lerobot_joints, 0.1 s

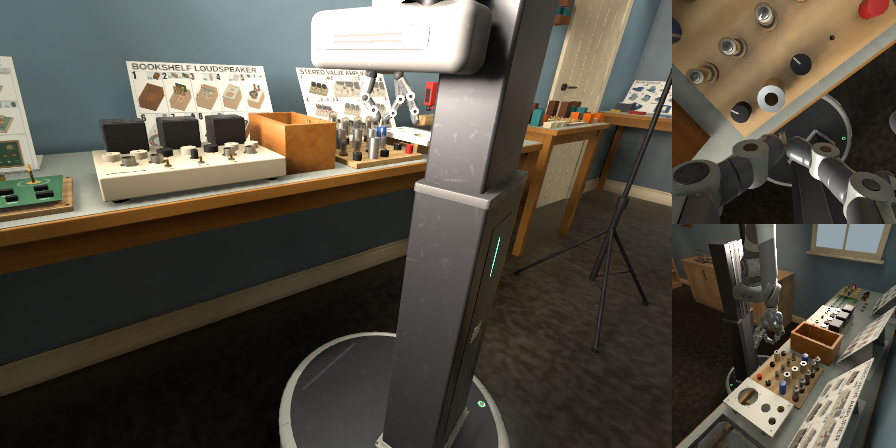R joints 42 23 -9 140 6 20 81, 277 -268 971, 0 -1 -100, -84 -54 0, 1, tips 0 -12 176, 30 96 176, 0 12 178, -30 95 176. Torso joints 885. Base. Camera -289 625 1086, 57 -71 -41, -77 -64 4
{"j1.pos": 42.4, "j2.pos": 23.1, "j3.pos": -8.9, "j4.pos": 139.7, "j5.pos": 5.7, "j6.pos": 20.0, "j7.pos": 81.4, "grip.pos": 0, "thumb_x.pos": 0.0, "thumb_y.pos": -12.5, "thumb_z.pos": 175.5, "index_x.pos": 30.3, "index_y.pos": 96.1, "index_z.pos": 176.0, "middle_x.pos": 0.0, "middle_y.pos": 11.5, "middle_z.pos": 178.0, "ring_x.pos": -30.3, "ring_y.pos": 94.6, "ring_z.pos": 176.1, "t1.pos": 884.7, "forward.pos": 0.0, "left.pos": 0.0, "turn_left.pos": 0.0}

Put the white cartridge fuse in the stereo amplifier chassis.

{"j1.pos": 36.5, "j2.pos": 20.5, "j3.pos": -8.3, "j4.pos": 145.7, "j5.pos": 7.0, "j6.pos": 16.7, "j7.pos": 84.5, "grip.pos": 0, "thumb_x.pos": 0.0, "thumb_y.pos": -3.4, "thumb_z.pos": 171.7, "index_x.pos": 30.3, "index_y.pos": 95.7, "index_z.pos": 176.2, "middle_x.pos": 0.0, "middle_y.pos": -3.7, "middle_z.pos": 171.7, "ring_x.pos": -30.3, "ring_y.pos": 94.5, "ring_z.pos": 176.2, "t1.pos": 884.7, "forward.pos": 0.0, "left.pos": 0.0, "turn_left.pos": 0.0}
